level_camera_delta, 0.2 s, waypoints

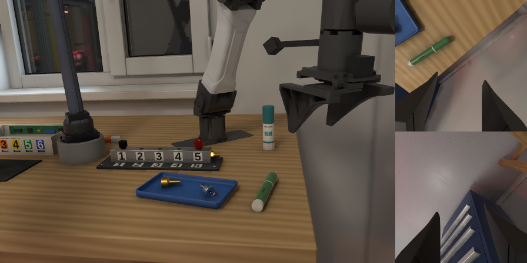R -348 138 323, 2 100 -1, 86 -2 51, 75. L 174 151 593, -4 100 5, 90 2 44, 75. Camera 259, -1 25 97, 100 6 0

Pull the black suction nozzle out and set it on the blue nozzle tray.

L500500500500500500493
